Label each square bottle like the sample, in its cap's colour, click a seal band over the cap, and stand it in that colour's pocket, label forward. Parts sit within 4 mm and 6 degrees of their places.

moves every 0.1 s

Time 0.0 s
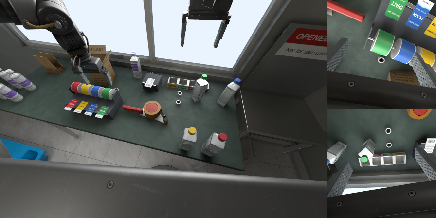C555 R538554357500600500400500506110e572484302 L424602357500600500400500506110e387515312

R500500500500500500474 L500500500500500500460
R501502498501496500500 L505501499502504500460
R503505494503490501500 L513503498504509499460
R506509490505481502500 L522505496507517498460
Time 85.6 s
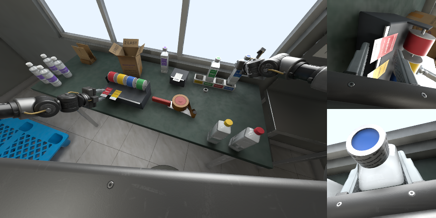C555 R632614414526550583595501469054e637553302 L409638373528557577520418554043e355561281

R499509499 L499499499500500500460
L499499499500500500470
R499501499
hold
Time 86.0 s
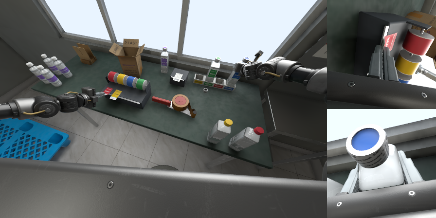C555 R632618414526550583595501469054e636555303 L409638373528557577520418554000e355561281

R500499500
hold
hold
hold
R499506500 L499494499
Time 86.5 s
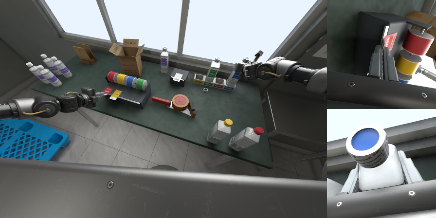C555 R632618414526550583595501469054e636555303 L409638373528557577520418554000e355561281

R499514500 L498486496
R499518500 L497479492
R500515499500500499517 L496477488
R500508499 L496473485
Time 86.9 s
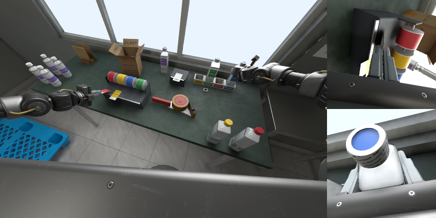C555 R632625414527550583595500469059e635559304 L408629369528557577520418554000e352558275

R499501497 L499471485
R497496489 L515472488
R494490481 L534474493
R493485474 L550475496500500500500e508492527
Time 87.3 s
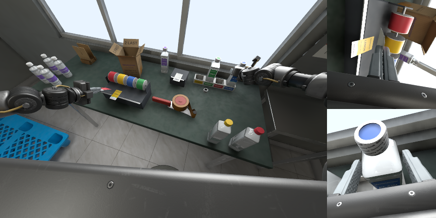C555 R630622409527550583595500469071e638558301 L417618365528557577519418554000e351555271

R492483471499499500514 L557474497e515488539
R491480469499498500500e519483479 L560473497500502501500e520483547
R491477467498496500500e519481476 L560472497499505502500
R491472461496489500500e526479465 L560471497498511503500
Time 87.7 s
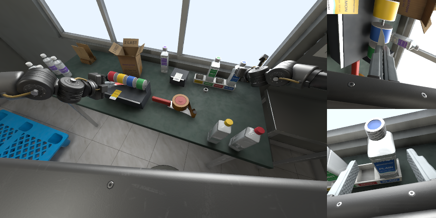C555 R627612396523551583597499474085e646550292 L441606363531558576524418553000e359548289

R492469453495483500500 L561470496497516505500
R494469446495480501500 L560470495497518506500
R494472441495478501500 L560469495498519506500
R493477439495477500500 L559468496499520505500e538465529
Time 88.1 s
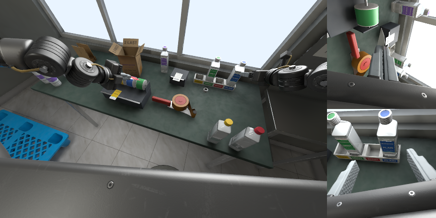C555 R624600373499557582600498502085e659545269 L466594362544563564543423547000e373533307

R493481437496478500500 L558468496499520504500e537466524
R493486434497478500500 L558466496499521504500e537468520
R494490432497477501500 L558465496500522503500e536473517
R495494433498477501500 L557464495501522502500
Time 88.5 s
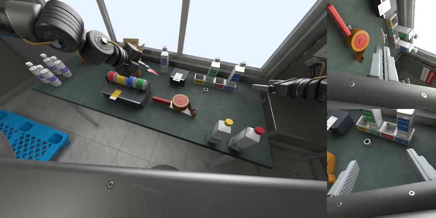C555 R621595346474560576594499533085e665549241 L490580361558566548559426531000e389520316

R495496433499478502500 L555462495501523502500
R495500432500477502500e493529436 L549463496501523501500
R495503431501476502500e489527440 L543465497502522500500
R495508431502475503500e486524446 L532472497502518500500
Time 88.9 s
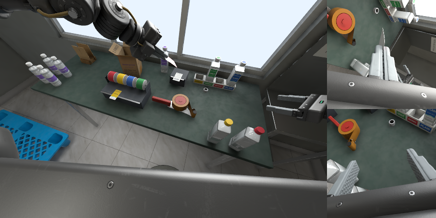C555 R619595319450558564579500561085e663560215 L510565359569567529567427509000e401513320

R496511431502475503500e484519452 L522479497502513499500
R496514437503476504500 L510489499501507499500
R496515444503477504500 L503496500
R497514459503481504500
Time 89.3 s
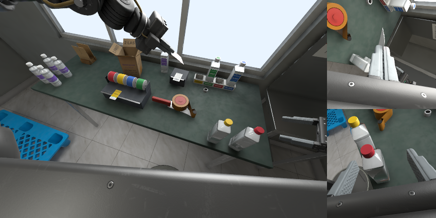C555 R618601294429553547556500583085e657565198 L514561358571566523568426502000e405511321

R498510473502487503500
R499506486501493502500
R500502495500497501500
hold
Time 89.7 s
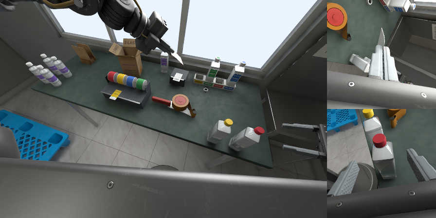C555 R618603289424550542548500588085e657564196 L514561358571566523567426502000e405511321

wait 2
R500500500
R500501500
hold
R500501500
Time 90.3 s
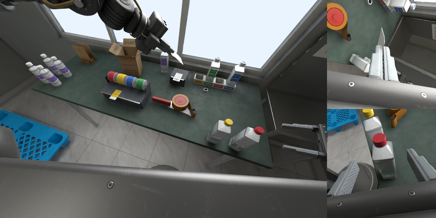C555 R618603289424550541548500588085e657564196 L514561358571566523567426503000e405511321

hold
hold
hold
R493506503e500505502
R486514507e501506505
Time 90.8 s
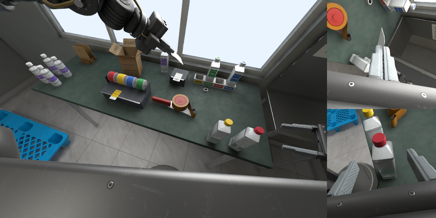C555 R617604290424550541548500588085e657564197 L514561358571566523567426503000e405511321

R480521510e502507508
R477524512
R477525512
R478525511
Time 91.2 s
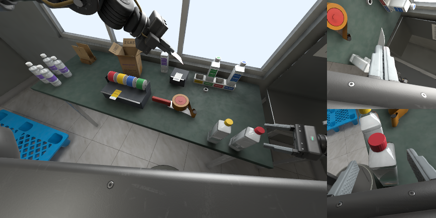C555 R608613294424550541548500588085e659566201 L514561358571566523567426503000e405511321

R478526511
R479525511e509491525
R482521510e509486525
R486517507e508486524
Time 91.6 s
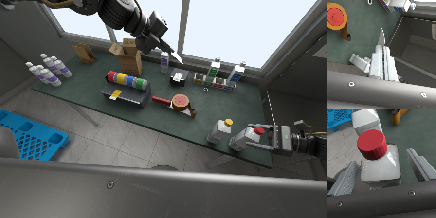C555 R599623299424550541548500588085e662563211 L514561358571566523567426503000e405511321

R492510504
hold
hold
R500500499500501500460
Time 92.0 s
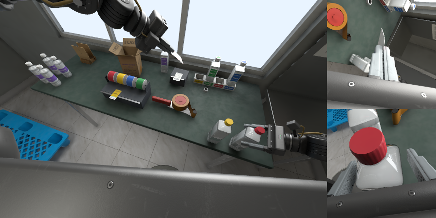C555 R597625300424550541548500588085e663560215 L514560358571566523567426503000e405511321

R500500500500501500460
R500500500500500500460
R500500500500500500460
R500500499500500500490
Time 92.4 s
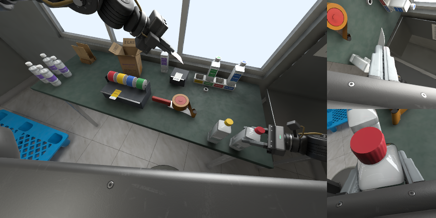C555 R598625300424550542548500588054e663560214 L514560358571566523567426503000e405511321

R500500500500500500490
R500500500500500500490
R499500500500500500490
hold
hold
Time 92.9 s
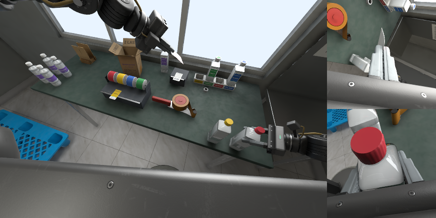C555 R598625300424550542548500587054e663560214 L514560358571566523567426503000e405511321

hold
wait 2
R499489501 L492496498
R499476503e500494497 L487493497
R497463516e502492506 L495499499
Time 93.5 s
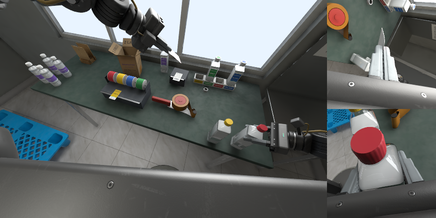C555 R597620301424550542548500588054e663560213 L511559358571566523567426503000e403511319

R493458529e505492521 L507509502
R487459543e507491538 L509511504
R481463550500500500500e507486551
R472468551499501500500 L501500501
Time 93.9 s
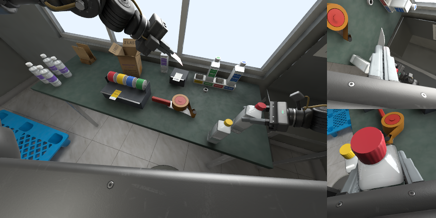C555 R592606316424550541548501588054e665556227 L514563359571566523568426503000e405512321

R466471549496502501500 L498499499500500500500
R463477545487507503500
R463481544477513505500 L499499499
R463486541470517507500
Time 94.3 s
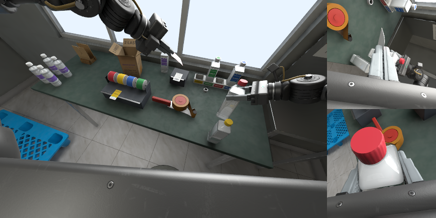C555 R576596337426556538558523578054e663546256 L514562359571566523568426503000e405512321

R464488538468519507500
R463490535468521506500e472474560
R463490533468522505500e468474556
R462491531468523504500e463476554
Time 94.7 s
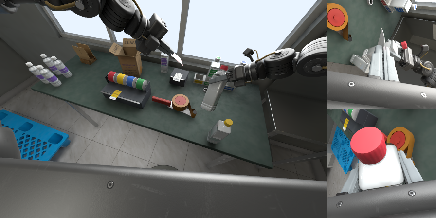C555 R561592352431566530572557539054e652535281 L514562359571566523568426503000e405512321

R462493529468524504500e460481550
R464495526469525503500e459485545
R465496524470525503500e458485540
R467496520471526502500
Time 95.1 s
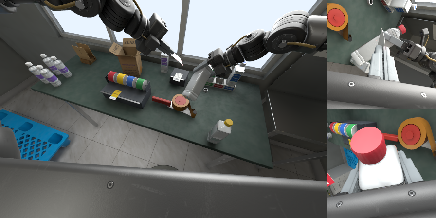C555 R546591363437575523574566485054e635528300 L514562359571566523568426503000e405512321

R469496517470527501500
R472497512471527500500
R474498509472528500500
R479499505473529499500
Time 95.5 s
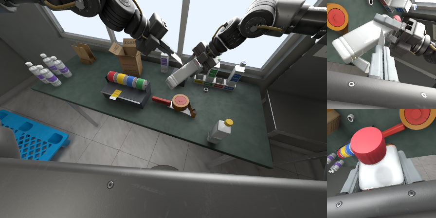C555 R534591368445582514557549434054e618525312 L514562359571566523568426503000e406512321

R483498500474529498500
R487498495476528498500
R491498492479525498500
R496499492484519498500
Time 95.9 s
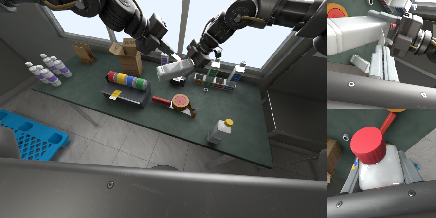C555 R529591367452587507531525408054e608524317 L514562359571566523568426503000e406512321

R499499493489514499500
R500499495494507500500
R500498498
hold
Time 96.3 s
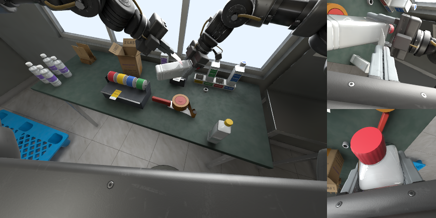C555 R529591365455589504519514403054e605524318 L514562359571566523568426503000e405512321

hold
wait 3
R500497498
hold
hold
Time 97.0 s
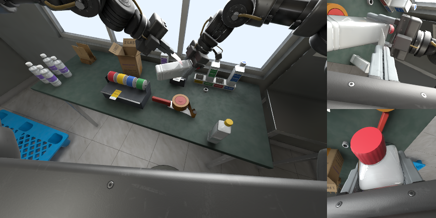C555 R529591365455589504519514403054e605524318 L514562359571566523568426503000e405512321

hold
B502500496
B508500484
B517500468
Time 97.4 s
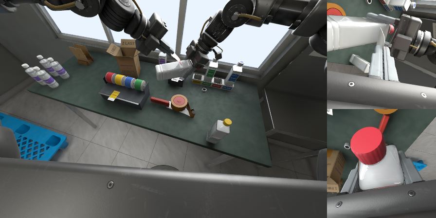C555 R529590365455589504519514403054e606524319 L514562359571566523567426503000e406512322

R503499502500501502500 L503501502 B526499452
L505502503 B532498440
R505501503 B536498434
R503499499 B537498433
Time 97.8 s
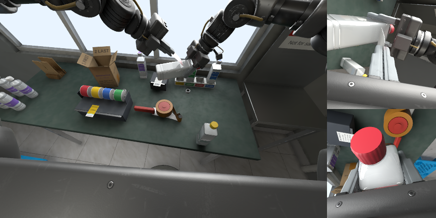C555 R529591365454589504518514403054e603524318 L514562358571566523568426503000e403512316

L500499498500501500500 B535498435
B531498441
B526499453
B518499468
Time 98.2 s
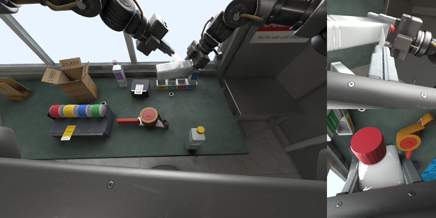C555 R529591365454589504518514403054e605524317 L514563358571566522568426502000e404512319

R498497498 B509500484
R496497497 L496498496501499500500
hold
hold
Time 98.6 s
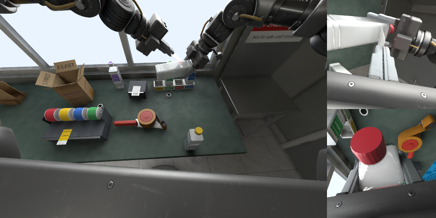C555 R529591365454589505518514403054e606524318 L514562358571566523568426502000e406512321

hold
L502501502
hold
hold
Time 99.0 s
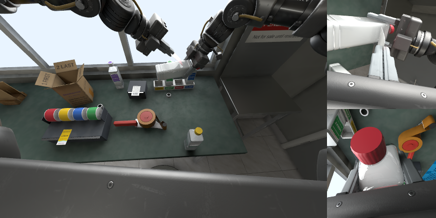C555 R529591365454589504518514403054e606524318 L514563358571566523568427503000e405512321

hold
L504507500500500502500
L509516503500500504500
L509519504499499506500
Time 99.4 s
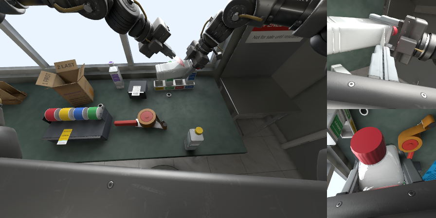C555 R529591365454589505518515403054e606524318 L516566359569569523570429503000e409512323

L504516503499499506500
L500512501499499507500
L497511500499499507500
L497510500499499505500
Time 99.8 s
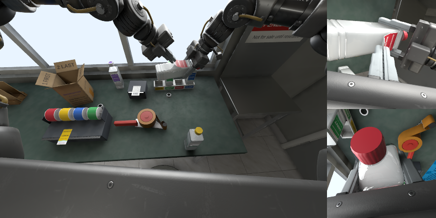C555 R529591365454589505518514403054e606524318 L517571360562575523576435505000e415511324

L498511501500499504500
L499510501
L499509500500500501500
hold
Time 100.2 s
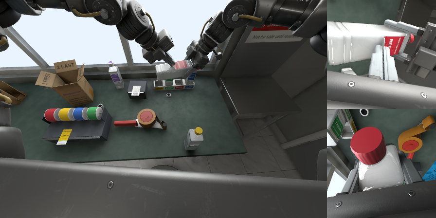C555 R529591365455589505518514403054e606524318 L516576361559577523578438505000e416512325

L499503499
R500496499
hold
hold
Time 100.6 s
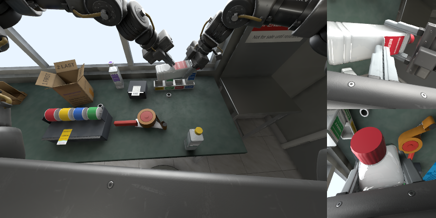C555 R529591365455589505518515403054e606524318 L516576361560577523578438505000e416512325

L500500499500500500500
hold
hold
hold
L500501499500500501512
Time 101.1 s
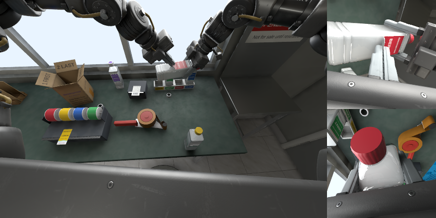C555 R529591365455589505518515403054e606524318 L516576361560577523578437505000e416513325

hold
hold
hold
hold
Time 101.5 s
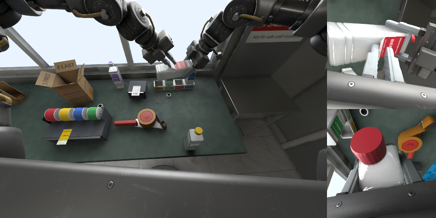C555 R529591365454589505518515403054e606524318 L516576361559577523578438506012e416512325

hold
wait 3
L497499499500500499500
L492499498500501498500
L489499497501501496500
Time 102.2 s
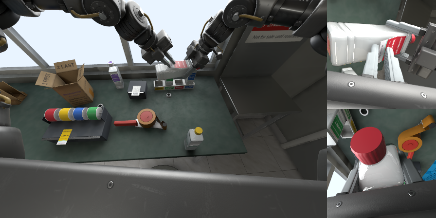C555 R529591365454589505518515403054e606524318 L515576360560576523578437505012e414513325

L488499497501501494500
L490499498501501492500
L492498498502501492500
L493498498502501492500
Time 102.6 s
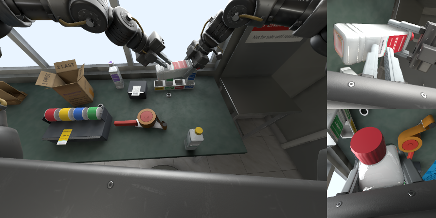C555 R529591365454589505518515403054e606524318 L511576360567571523572431503012e405518324

L494498498502501493500
L495499498501501495500
L498499499
L500499500500500499500
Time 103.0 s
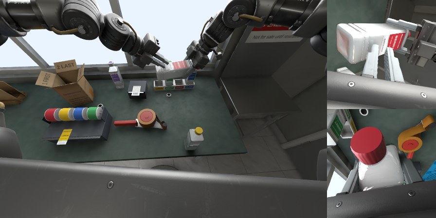C555 R529591365454589505518514403054e606524318 L509575359573564524566425501012e399522322

L501500499500500500488
L500500499
hold
hold
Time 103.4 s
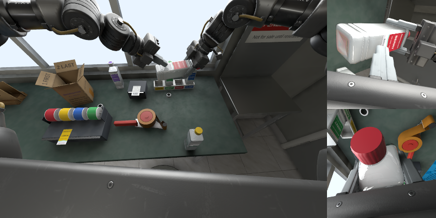C555 R529591365454589505518514403054e606524318 L509575359573564524566425501000e399523322

hold
hold
L512499501
L525498503
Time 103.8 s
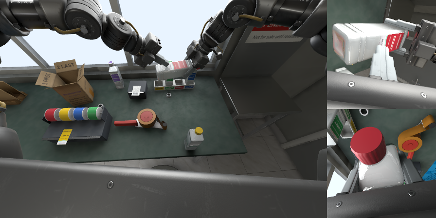C555 R529591365454589505518514403054e607524318 L512575360573564523566425501000e401522323

L538498505e536495514
L543498507e539494513
L538498506
L527500504
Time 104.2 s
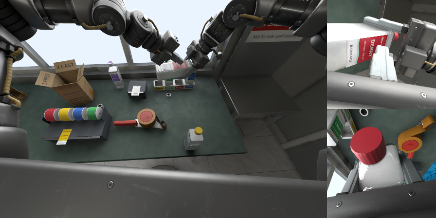C555 R529591365454589505518514403054e606524318 L527574362573564523566425501000e415520328

L514504502500499499500
L504507501
L499506501
L499503500
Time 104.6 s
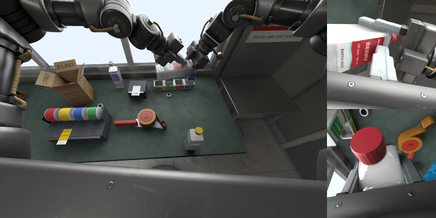C555 R529591365455589505518514403054e606524318 L529576363574564524565424501000e419522330

L500499499
L498495498
L488495497
L479499495
